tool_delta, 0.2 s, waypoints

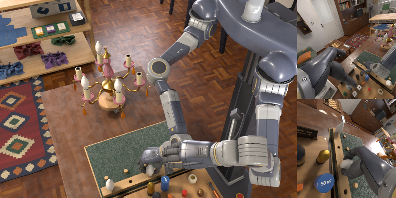R 10 1165 715, 0 100 0, -98 0 21, 28, tips 15 26 124, 23 68 125, 6 69 125, -10 41 56, -21 41 52. L 112 785 537, -13 91 40, 98 16 -6, 96, tips 15 12 123, 21 -106 124, 4 -106 125, -13 -107 122, -28 -104 102. Base. Camera 1217, 0 72 70, 100 0 0

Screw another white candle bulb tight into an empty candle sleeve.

R499501482500500500485t500509498i499496499m500495498r499501499l500501499 L500500500
